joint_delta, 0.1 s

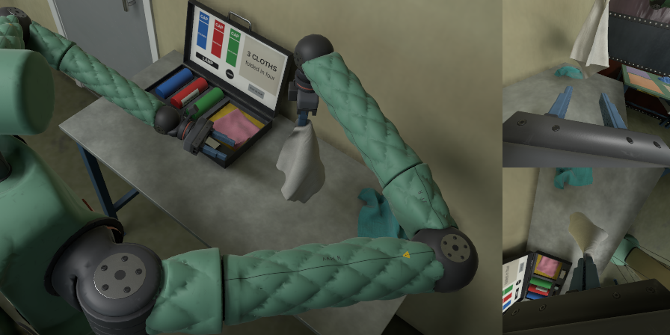R joints 87 46 -79 113 91 -99 122, 708 -159 442, 0 0 -100, -81 -59 0, 2. L joints 74 53 -111 117 57 15 5, 645 45 218, 28 -94 -17, -96 -29 0, 50. Torso joints 881. Base. Camera -34 -569 1317, 49 37 -79, 64 -77 3

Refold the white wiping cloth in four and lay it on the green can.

R499500500500500500551502 L538492456490475528536500 B500500500
